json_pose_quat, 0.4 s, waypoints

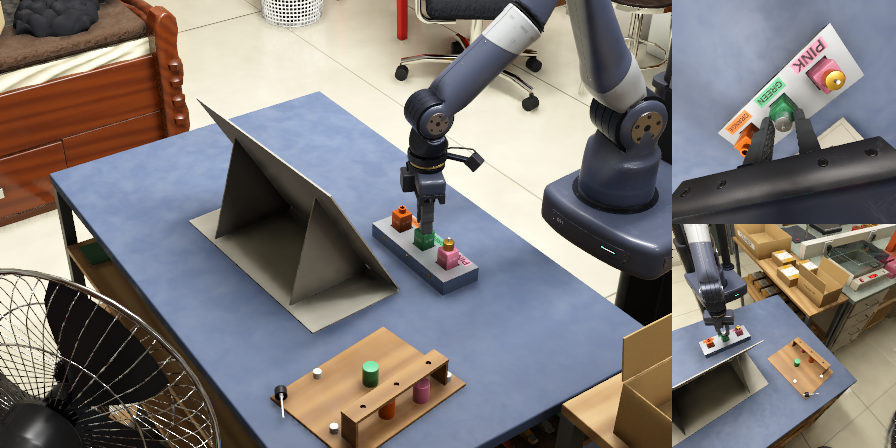R 449 -122 83, -1 1 -100, 51 86 0, 27. Base. Camera 1508 997 1150, -50 -65 -57, -79 61 -1
{"arm": {"position": [0.449, -0.122, 0.083], "rotation": [0.004, -0.266, -0.964, -0.003], "gripper": 0.027}, "base": [0.000, 0.000, 0.000]}

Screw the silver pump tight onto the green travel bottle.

{"arm": {"position": [0.449, -0.122, 0.081], "rotation": [0.001, -0.260, -0.966, 0.001], "gripper": 0.000}}
